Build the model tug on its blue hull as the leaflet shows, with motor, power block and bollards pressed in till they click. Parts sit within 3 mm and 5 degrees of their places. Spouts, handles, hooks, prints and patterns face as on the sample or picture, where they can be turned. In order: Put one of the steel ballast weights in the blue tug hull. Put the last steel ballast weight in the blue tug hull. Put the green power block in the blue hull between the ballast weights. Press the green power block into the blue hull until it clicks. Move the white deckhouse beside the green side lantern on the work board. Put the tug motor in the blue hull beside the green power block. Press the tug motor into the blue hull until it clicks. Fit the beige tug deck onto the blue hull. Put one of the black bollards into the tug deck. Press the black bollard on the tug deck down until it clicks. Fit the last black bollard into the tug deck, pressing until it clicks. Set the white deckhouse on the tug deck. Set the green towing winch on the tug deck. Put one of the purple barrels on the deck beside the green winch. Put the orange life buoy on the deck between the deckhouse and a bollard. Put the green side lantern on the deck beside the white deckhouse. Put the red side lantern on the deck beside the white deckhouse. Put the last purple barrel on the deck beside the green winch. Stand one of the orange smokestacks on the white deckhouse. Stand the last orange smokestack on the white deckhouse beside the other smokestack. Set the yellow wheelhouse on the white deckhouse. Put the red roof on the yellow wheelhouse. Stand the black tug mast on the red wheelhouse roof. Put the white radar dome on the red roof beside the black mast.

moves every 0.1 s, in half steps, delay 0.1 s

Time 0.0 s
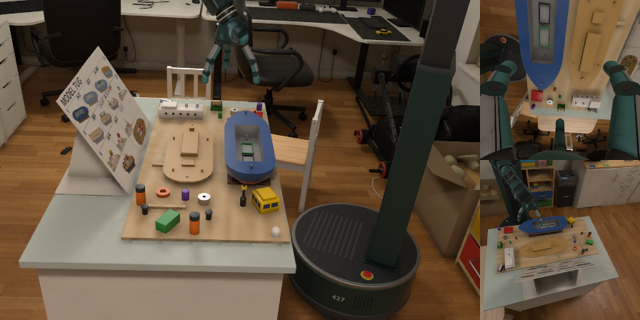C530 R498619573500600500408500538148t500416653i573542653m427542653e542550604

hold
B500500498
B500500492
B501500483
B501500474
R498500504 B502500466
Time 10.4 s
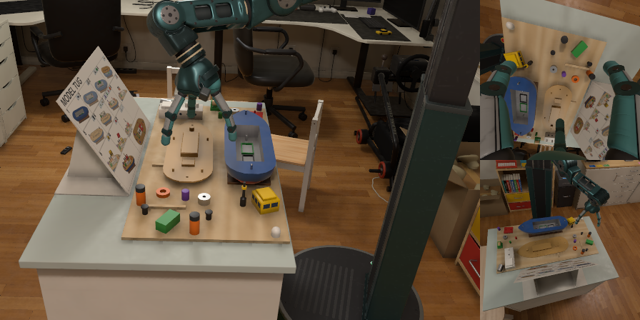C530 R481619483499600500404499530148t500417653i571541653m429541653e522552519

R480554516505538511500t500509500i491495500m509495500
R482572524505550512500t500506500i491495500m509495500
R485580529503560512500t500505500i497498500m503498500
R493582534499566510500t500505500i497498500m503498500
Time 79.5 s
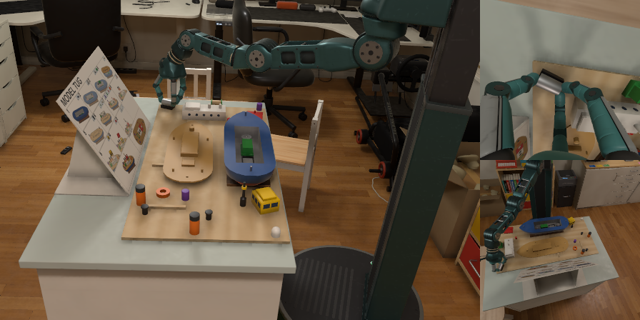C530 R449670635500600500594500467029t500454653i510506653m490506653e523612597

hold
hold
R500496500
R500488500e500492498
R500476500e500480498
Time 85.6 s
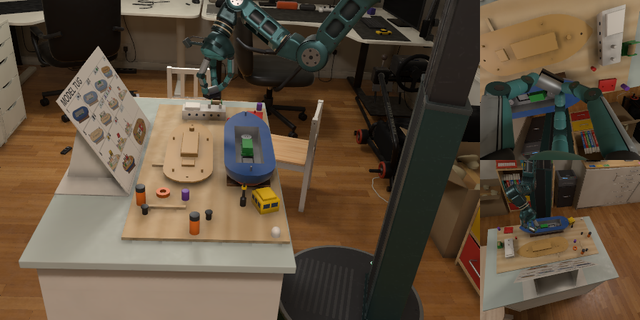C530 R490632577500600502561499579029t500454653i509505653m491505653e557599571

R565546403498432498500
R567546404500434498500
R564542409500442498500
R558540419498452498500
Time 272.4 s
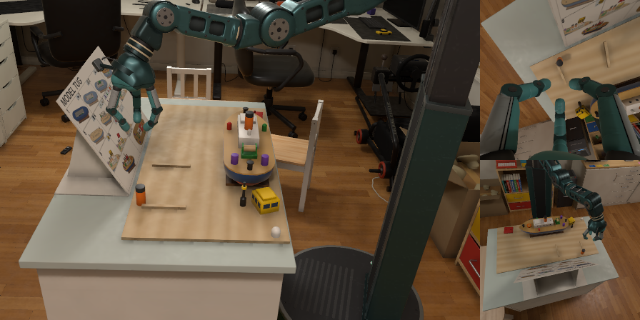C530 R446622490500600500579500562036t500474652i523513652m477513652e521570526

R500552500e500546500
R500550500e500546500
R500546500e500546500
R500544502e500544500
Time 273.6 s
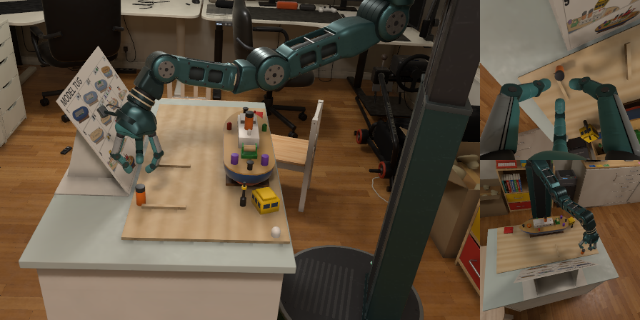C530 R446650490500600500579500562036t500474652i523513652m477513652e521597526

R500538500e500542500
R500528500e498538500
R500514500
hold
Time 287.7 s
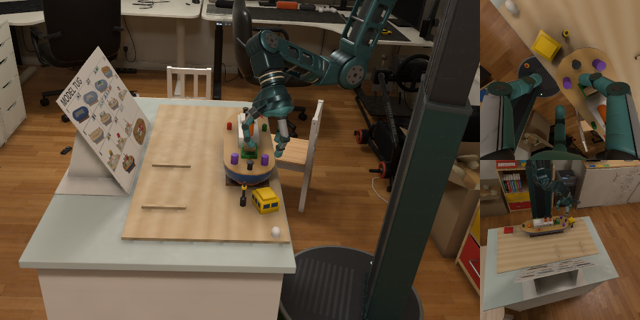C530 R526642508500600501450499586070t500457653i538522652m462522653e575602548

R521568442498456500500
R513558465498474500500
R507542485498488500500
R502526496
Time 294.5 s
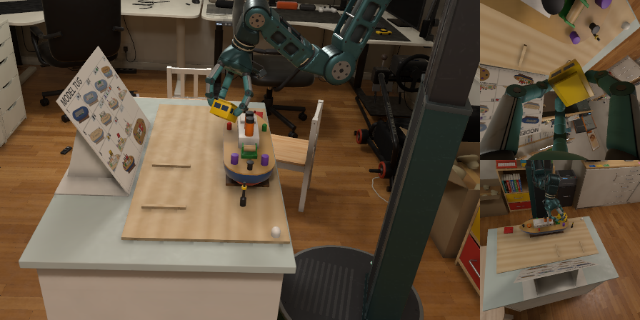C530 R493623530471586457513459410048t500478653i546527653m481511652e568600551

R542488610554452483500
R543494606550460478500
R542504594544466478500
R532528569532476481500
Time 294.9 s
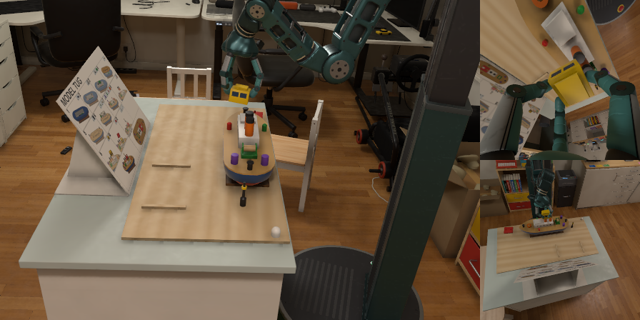C530 R502621553490598485542490410048t500478653i546527653m481511652e568601553

R520550544521486488500
R510564519510494495500
R506566505
R502552498
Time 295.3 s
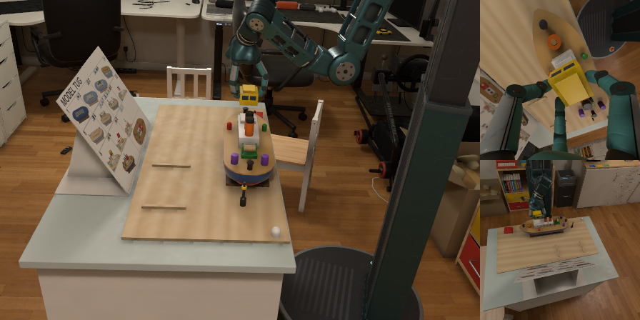C530 R507630564501600501552500414048t500478653i546527653m481511652e574602555

R502532498
R502514498
hold
hold
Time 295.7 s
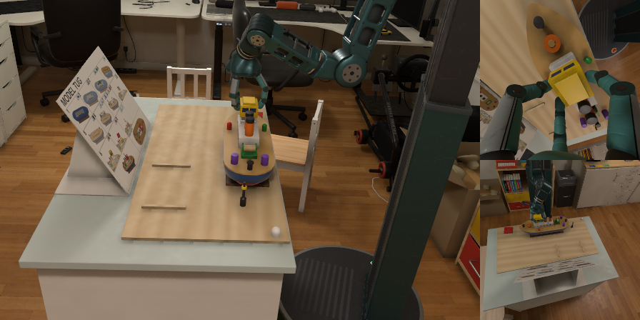C530 R508638564501600501552500414048t500478653i546527653m481511652e578603555

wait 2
R498502500
R498506500
R498510500
R500512500
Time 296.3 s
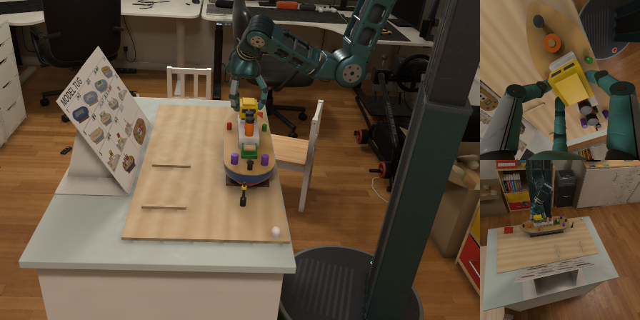C530 R507638564501600501552501414048t500478653i546527653m481511652e578603555

R500512500
R502512500
R502512500
R500512500
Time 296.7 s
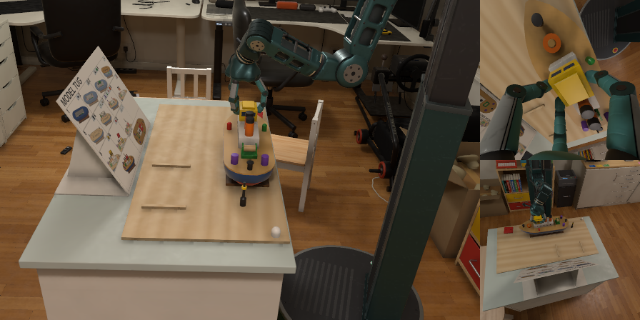C530 R508641564501600501552501414048t500478653i546527653m481511652e579603555

R500512500
R500514500
R500512500
hold
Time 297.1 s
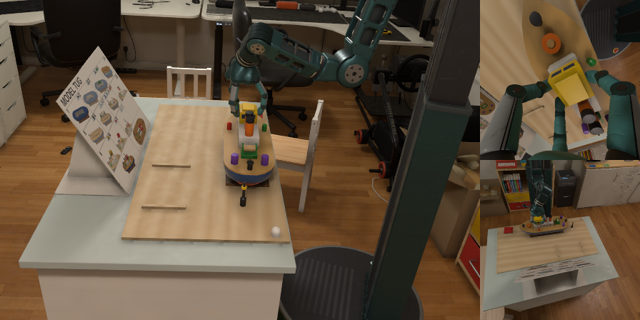C530 R508643564501600501552500414048t500478653i546527653m481511652e579604555

hold
Rt500492499i506504500m495503499
Rt500495498i509505500m496502499
Rt500495498i510506499m496502499
Rt500493500i505503499m494503500
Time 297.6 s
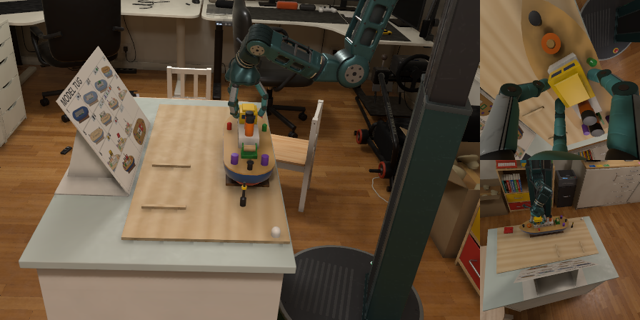C530 R508644564501600501552500414058t500473651i552530653m478513651e579604555

Rt500495502i500500499m495503501
Ri498499500
Rt500500501i498499500
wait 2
R500490500
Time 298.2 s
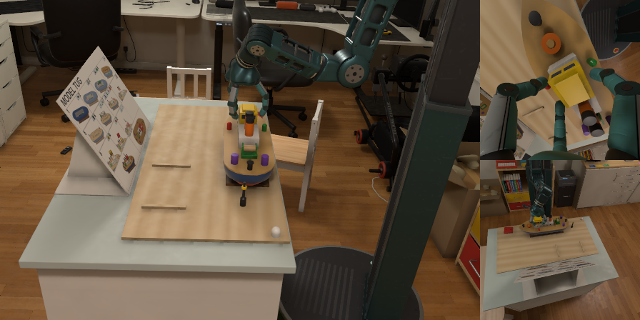C530 R508644564501600501552501414067t500468653i554531653m473516652e580604555

R500478500
R500458500
R500446504
R501442516
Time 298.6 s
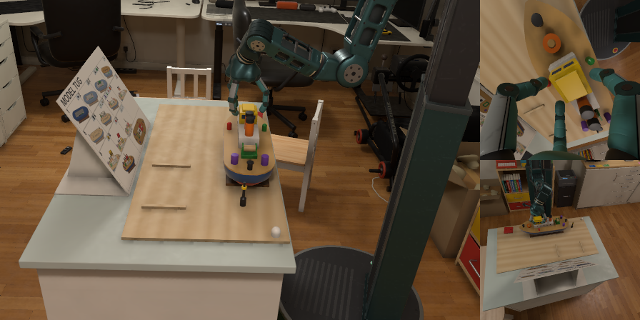C530 R508639564501600501552501414067t500468653i554531652m473516652e578603555

R503450532
R507472553500502498500
R510498571
R510522585500504500500
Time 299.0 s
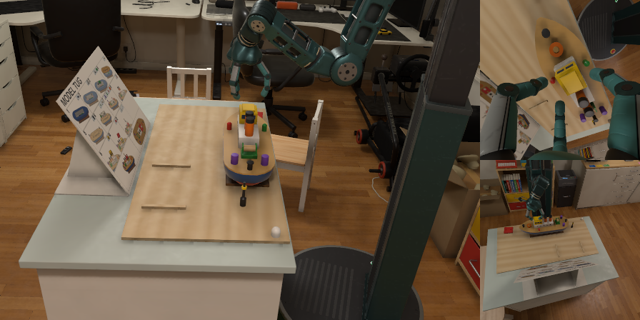C530 R508630570501600501551500414067t500468653i554531652m473516652e575603556

R512540593500506500500
R511548595500506500500
R511548595500504500500
R512548593500504500500
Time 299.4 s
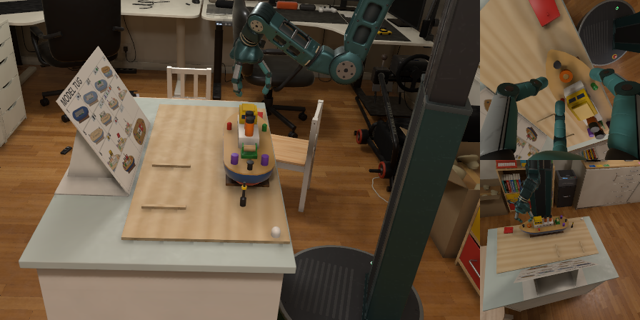C530 R510636589501600500549499413067t500468653i554531653m473516652e578603561

R511548595502504500500
R511548595502504500500
R512550593502506502500
R511554583
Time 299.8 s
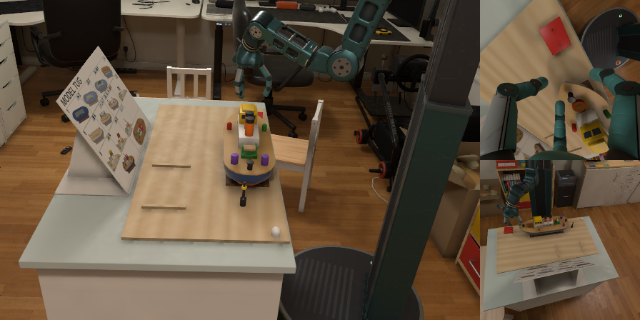C530 R513646608502600500546499411067t500469653i554531653m473516652e578603565

R508556571502504500500
R503554551
R503550530
R501538514
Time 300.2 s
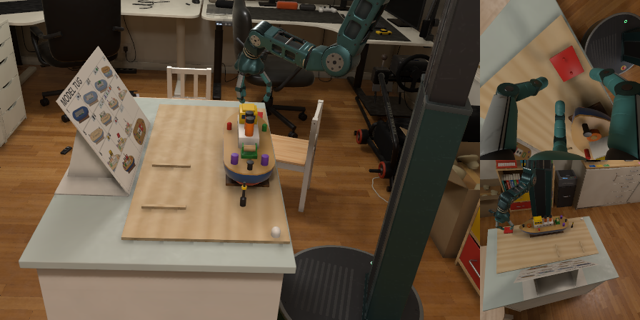C530 R515658623502600500543499410067t500469653i554531653m473516652e576602570

R502524504
R500510500
hold
hold
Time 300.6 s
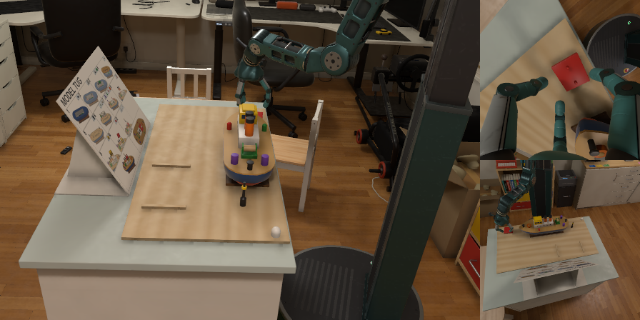C530 R515663625502600500543500410067t500469653i554531653m473516652e576602571

Rt500504500i508505500m503498500
hold
hold
hold
hold
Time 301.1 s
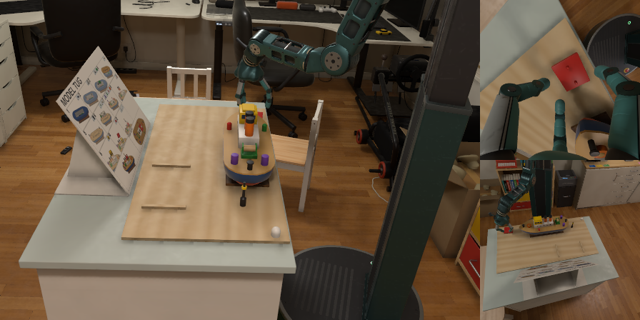C530 R515663625502600500543500410068t500472652i561535653m476514652e576602571

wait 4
R502506500
R502514500
R502526498498502500500
R502532500
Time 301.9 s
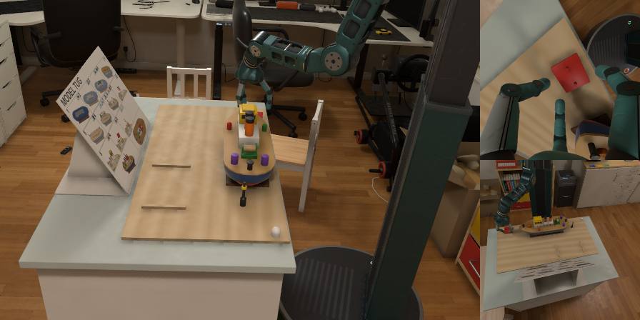C530 R515665625502600500543499410068t500472652i561536653m476514652e576602571

R502536500
R500534500
R500524500
R500514500
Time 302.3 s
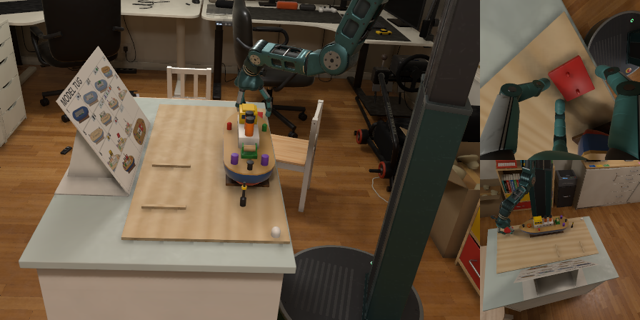C530 R515672625502600499543499410068t500472652i561536653m476514652e575601572

R500506500
hold
hold
Ri487492502
hold
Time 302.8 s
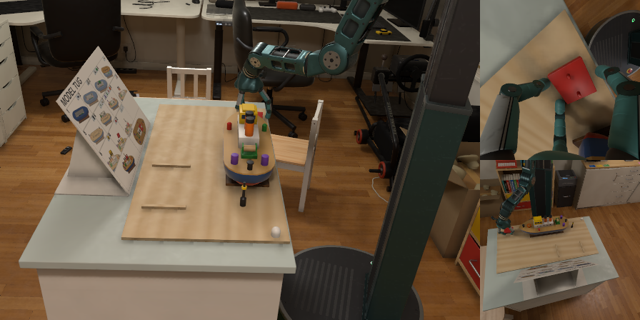C530 R515673625502600499543499410068t500473652i561536653m476514652e575601572

Ri487492501
Ri490494500
Ri488493500
Rt500501500i487493500m501499501
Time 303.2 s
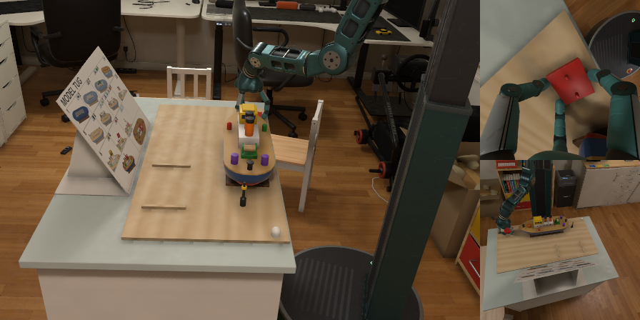C530 R515673625502600500543499410059t500472653i550529654m476514652e575601572

hold
Rt500502499i488493499m503498501
Rt500503499m503498500
Rt500504498m504498499
hold
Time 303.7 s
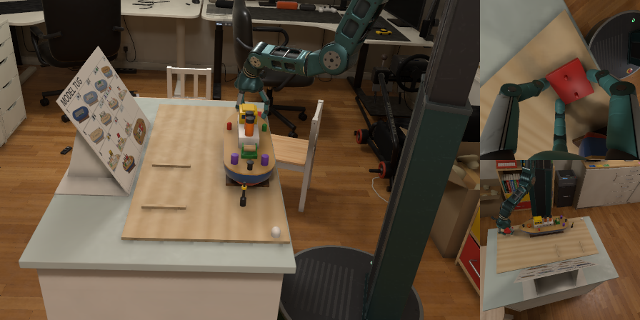C530 R515673625501600499543499410058t500472653i549528654m476514654e575601572

hold
R500490500
R500478500
R498454496
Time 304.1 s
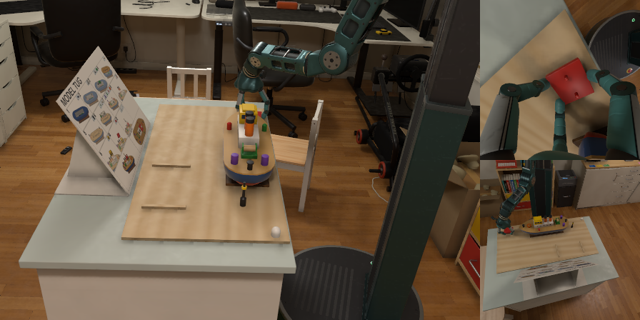C530 R515673625502600499543499410058t500473652i549528654m476514653e575601572

R499434486500498500500
R497418468500496500500
R495416447500496500500
R491424427500496500500
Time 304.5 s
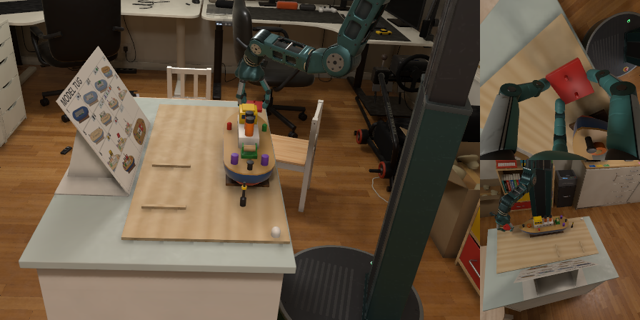C530 R515660622501600500544499410058t500473652i549528654m476514653e577602569

R490434415498496500500
R488442407498496500500
R487446402498496498500
R487450400498494498500
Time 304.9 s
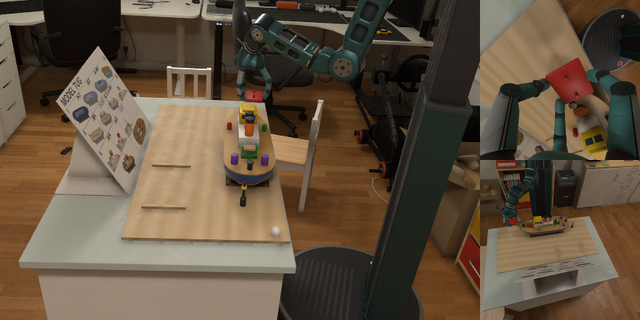C530 R513646605501600500546500411058t500473652i549528654m476514653e580603564

R487450400
R487450402498496500500
R487450404500496500500
R488456409500494498500
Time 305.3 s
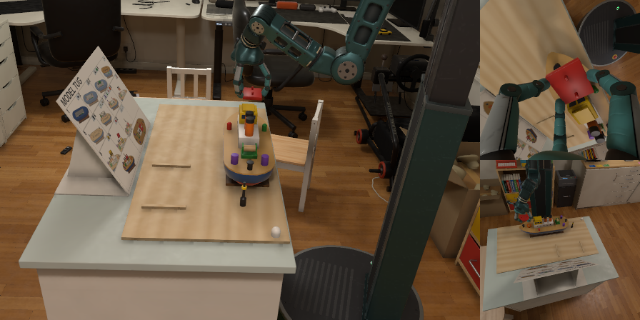C530 R511635585501600500549499413058t500473652i549528654m476514653e579603560

R488468415
R490492431
R492514451498498500500
R496522474
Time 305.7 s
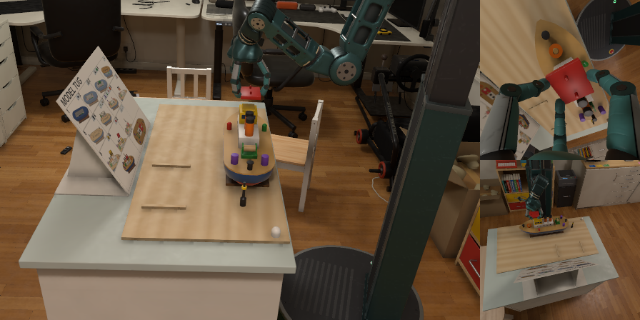C530 R508629568502600500552500414058t500473652i549528654m476514653e575603556

R499520490
R500512498
hold
hold
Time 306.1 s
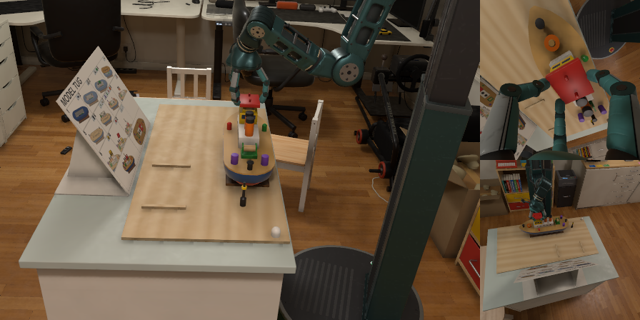C530 R508633564502600500552499415058t500473652i549528654m476514653e576603555

hold
hold
R500502500498500500500
R500508502494502501500
R498512502492502501500
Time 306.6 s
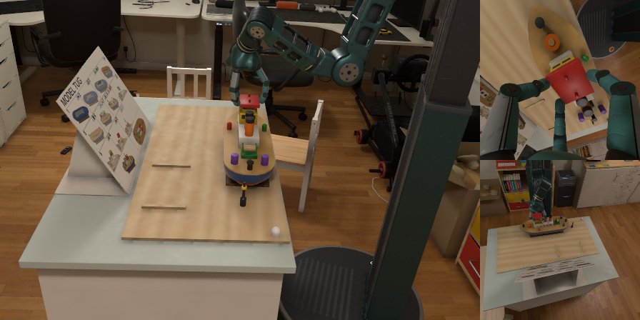C530 R508633564501600499552498415058t500473652i549528654m476514653e576603555

R500512502
R500512500
R500512500
R500512500
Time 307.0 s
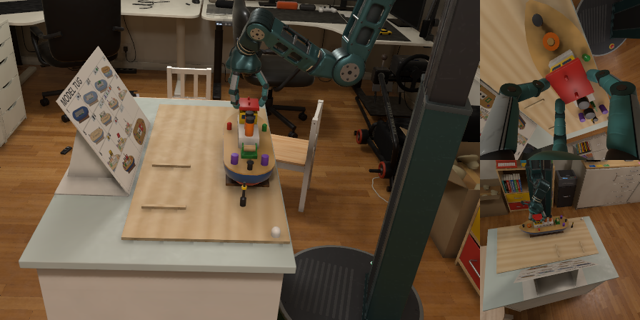C530 R508636564501600496552496414058t500473652i549528654m476514653e577603556

R500510500
R500512500
R500512500
hold
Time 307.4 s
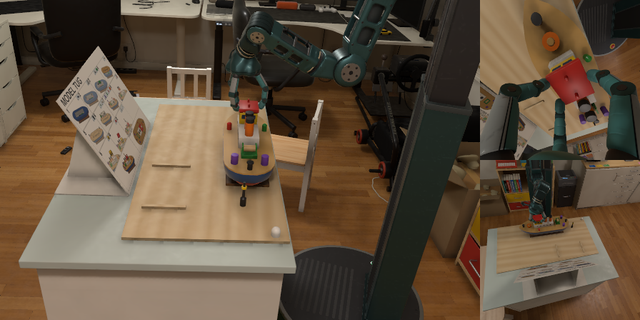C530 R508638564501600496552496414057t500473652i549528654m476514653e577603556

hold
Rt500497500i493496500m498501500
Rt500488500i509505500m493504500
Rt500489499i511506499m493504499
Rt500489499i513507498m493504499
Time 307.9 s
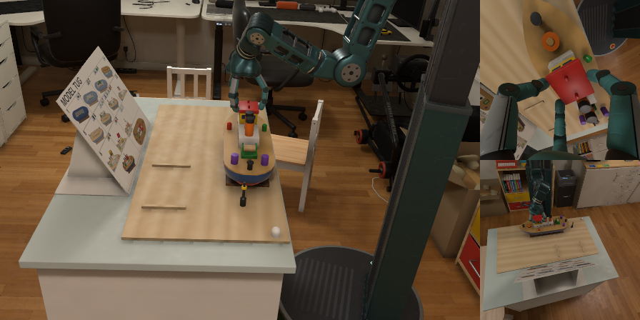C530 R508638564501600496552496414062t500469652i550529654m474515653e578603556

Rt500498500i503502499m495503500
Rt500502501i497498499m498501500
Ri495497500
Rt500502501
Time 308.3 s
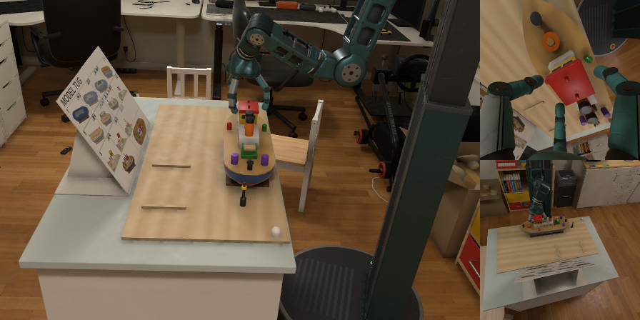C530 R508639564501600496552496414079t500461651i559534653m468519653e578603556

hold
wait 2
R500492500
R500484500
R500474500
